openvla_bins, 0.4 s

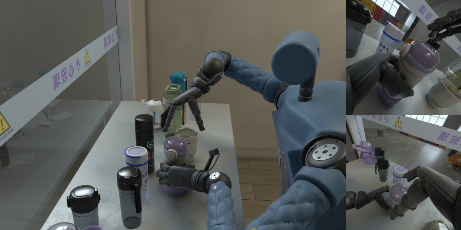R 34 40 1192, 1 100 -1, -100 1 -9, 96, tips 17 -13 122, 29 106 123, 6 107 124, -18 107 121. L 12 176 1235, -7 -5 100, 100 -3 7, 71, tips 17 -4 124, 28 -90 125, 6 -92 125, -17 -91 121. Camera 727, -1 -92 -39

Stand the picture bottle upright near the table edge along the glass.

117 133 124 111 178 147 255 128 128 128 128 128 128 128 128 128 128 128 128 128 128 128 128 128 128 148 128 128 128 128 128 128 128 128 128 128 128 128
